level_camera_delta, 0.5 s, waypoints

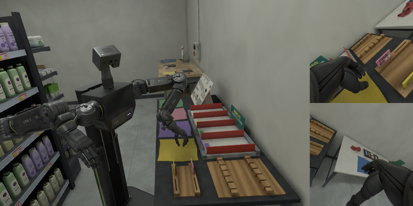R -272 406 555, 0 100 0, 85 0 -52, 81, tips 13 -10 103, 18 89 104, 3 90 105, -11 90 102, -24 88 86. L 92 665 980, -2 99 -14, -98 0 17, 15, tips 13 -26 104, 18 -52 105, 4 -53 105, -11 -54 102, -24 -56 92. Base. Camera 782, -4 37 93, 100 10 0

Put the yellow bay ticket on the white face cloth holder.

R500500500500500500500 L448520395501508500501t500500500i500500500m500500499r500500500l500500500
